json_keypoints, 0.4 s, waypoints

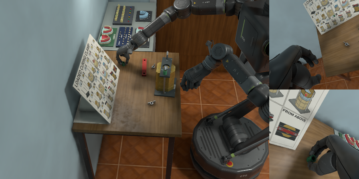R 689 -284 23, 0 0 -100, 86 -51 0, 14, tips 15 32 125, 24 62 125, 7 61 126, -10 40 66, -22 39 60. L 430 221 252, 0 0 -100, -100 -1 0, 28, tips 14 -26 124, 24 -68 126, 6 -68 125, -10 -41 66, -22 -39 59. Base. Camera 804 1169 1219, -9 -71 -70, -99 15 -3
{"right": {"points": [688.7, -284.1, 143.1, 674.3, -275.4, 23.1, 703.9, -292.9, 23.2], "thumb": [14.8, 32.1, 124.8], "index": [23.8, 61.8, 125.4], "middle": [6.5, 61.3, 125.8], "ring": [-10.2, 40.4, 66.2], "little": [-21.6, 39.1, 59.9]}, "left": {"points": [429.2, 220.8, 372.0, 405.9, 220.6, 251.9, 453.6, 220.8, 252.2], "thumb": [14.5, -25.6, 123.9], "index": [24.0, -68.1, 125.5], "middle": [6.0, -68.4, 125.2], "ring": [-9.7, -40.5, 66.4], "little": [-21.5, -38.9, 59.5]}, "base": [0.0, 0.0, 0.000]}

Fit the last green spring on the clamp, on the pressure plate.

{"right": {"points": [688.9, -283.1, 143.3, 680.0, -278.6, 23.3, 697.2, -288.8, 23.3], "thumb": [15.8, 41.1, 121.8], "index": [22.8, 58.6, 124.4], "middle": [6.5, 57.5, 123.7], "ring": [-10.2, 40.4, 63.2], "little": [-20.6, 39.1, 56.9]}, "left": {"points": [428.2, 222.0, 371.8, 405.5, 221.6, 251.6, 452.8, 221.7, 252.0], "thumb": [14.6, -25.4, 124.0], "middle": [6.0, -68.7, 125.1], "ring": [-9.8, -40.6, 66.5], "little": [-21.3, -38.9, 59.5]}, "base": [-0.1, 0.2, 0.000]}
